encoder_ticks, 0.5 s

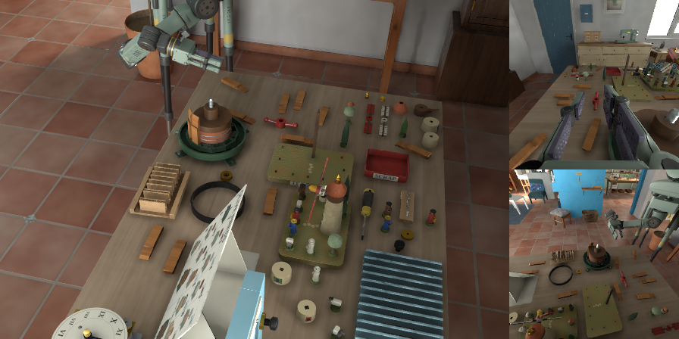R joints 84 62 -58 114 -61 67 -36, 697 -68 228, 48 84 -25, 87 -50 -1, 32. Torso joints 612. Base. Camera 2359 -501 1251, -71 25 -66, 31 95 2
2999,2750,1389,3344,1359,2816,1633,32,612,0,0,2048

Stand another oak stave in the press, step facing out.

2999,2749,1389,3342,1359,2816,1633,32,612,-2,18,2038
